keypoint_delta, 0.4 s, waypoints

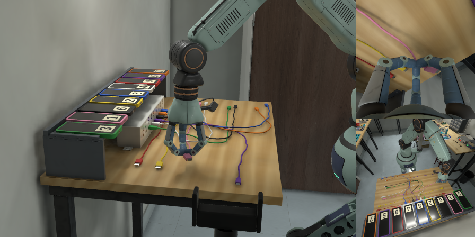R 18 435 1045, -2 100 -2, 9 -2 -100, 0, tips 0 -7 133, 8 5 133, -5 5 133. Base. Camera 474, 0 31 95, 100 -1 0

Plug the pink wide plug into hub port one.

R526490502512498524485501502t500517486i478487478m520486478
